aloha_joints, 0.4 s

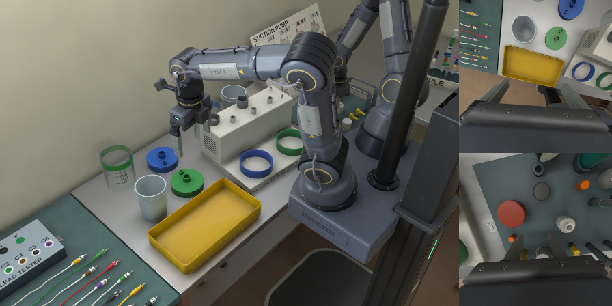R joints 12 34 -11 124 -41 20 22, 348 -305 58, 0 0 -100, -8 -100 0, 50. L joints 23 0 5 104 -20 71 -2, 350 378 317, 0 0 -100, 17 -99 0, 110. Torso joints 580. Base. Camera -383 999 1121, 52 -54 -66, -72 -70 0
[0.405, 0.001, 0.095, 1.810, -0.348, 1.241, -0.040, 1.00, 0.215, 0.590, -0.185, 2.159, -0.710, 0.353, 0.384, 0.46, 0.580, 0.000, 0.000, 0.000]

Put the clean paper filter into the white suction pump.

[0.405, 0.000, 0.095, 1.810, -0.348, 1.241, -0.040, 1.00, 0.185, 0.551, -0.214, 2.176, -0.648, 0.368, 0.487, 0.46, 0.580, 0.000, 0.000, 0.000]
